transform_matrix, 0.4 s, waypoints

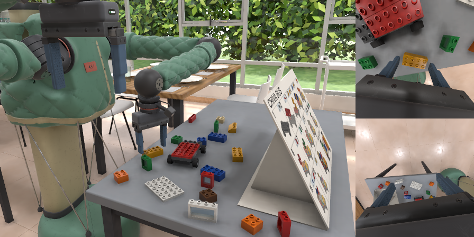R 598 -699 1065, 0 0 -100, -100 3 0, 107. L 534 -311 775, 0 0 -100, -59 -81 0, 75. Base. Camera 874 -1083 1154, -29 90 -32, 95 30 -2
right matrix: -0.028 -1.000 -0.004 0.598 -1.000 0.028 -0.001 -0.699 0.001 0.004 -1.000 1.065; gripper: 0.107
left matrix: 0.811 -0.585 0.002 0.534 -0.585 -0.811 0.000 -0.311 0.002 -0.001 -1.000 0.775; gripper: 0.075
base: 0.000 0.000 0.000

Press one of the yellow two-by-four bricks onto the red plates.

left matrix: 0.811 -0.585 0.003 0.535 -0.585 -0.811 -0.001 -0.311 0.003 -0.001 -1.000 0.772; gripper: 0.045
